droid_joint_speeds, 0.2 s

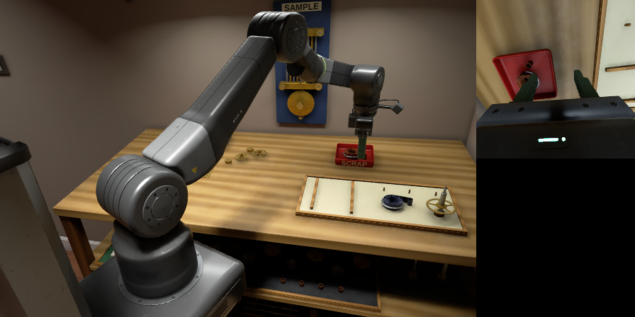R joints 8 70 39 0 71 -114, 757 -165 68, 0 0 -100, -96 -27 0, 65. Torso joints 533. Base. Camera -240 -450 592, 70 54 -47, 58 -81 -8

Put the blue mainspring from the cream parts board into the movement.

[0.31, -0.42, 0.80, 0.01, -0.39, -1.07, 0.41, 0.000, 0.000, 0.000, 0.00]
